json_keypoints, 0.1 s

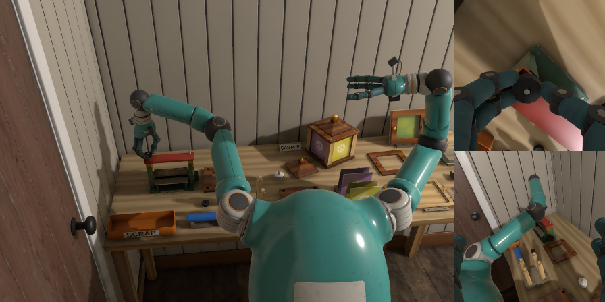R 312 -122 1294, 22 96 -19, 96 -25 -16, 126, tips 0 -75 146, 12 74 147, -12 74 147. L 503 564 941, 1 1 -100, 73 -68 0, 19, tips 0 18 145, 12 -18 146, -12 -18 146. Base. Camera -812 234 1878, 81 2 -58, 0 -100 -3
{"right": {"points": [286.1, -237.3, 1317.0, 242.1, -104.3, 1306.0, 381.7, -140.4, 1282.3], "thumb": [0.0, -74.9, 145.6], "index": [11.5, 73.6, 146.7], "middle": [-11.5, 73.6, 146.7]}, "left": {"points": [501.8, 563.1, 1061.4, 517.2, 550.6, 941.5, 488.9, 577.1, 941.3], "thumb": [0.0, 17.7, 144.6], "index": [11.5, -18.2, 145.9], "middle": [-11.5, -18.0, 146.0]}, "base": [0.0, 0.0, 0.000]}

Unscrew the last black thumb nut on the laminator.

{"right": {"points": [285.4, -237.8, 1317.1, 241.5, -104.8, 1306.2, 381.0, -140.9, 1282.5]}, "left": {"points": [500.9, 564.5, 1063.4, 513.6, 561.8, 943.5, 490.2, 567.6, 943.3], "thumb": [0.0, -7.2, 132.6], "index": [11.5, 0.6, 137.9], "middle": [-11.5, 1.6, 138.1]}}
